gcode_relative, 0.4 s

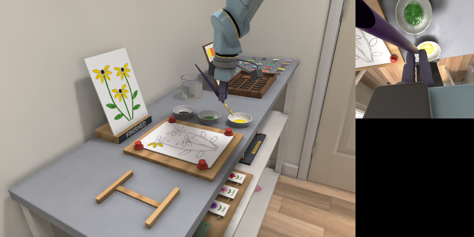R 553 22 89, 7 -1 -100, 1 -100 1, 7. Camera 304 664 355, 48 -76 -44, -86 -51 -5

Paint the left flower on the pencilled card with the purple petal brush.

G91 G1 X-7.7 Y-17.8 Z-26.5 A0.0 B0.0 C0.0 S0.1
